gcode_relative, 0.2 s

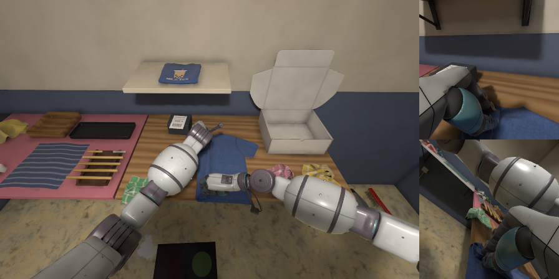R 589 12 812, 25 42 -87, 11 88 46, 0, tips 20 47 155, 30 65 155, 6 62 154. L 909 7 828, 35 -35 -87, -84 -53 -12, 0, tips 18 -46 154, 31 -61 154, 6 -63 153. Base. Head 0 43. Camera 164 0 1505, 73 0 -68, 0 -100 0

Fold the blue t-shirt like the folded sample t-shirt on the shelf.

T2 M100 (thumb) -0.5 1.3 0.6
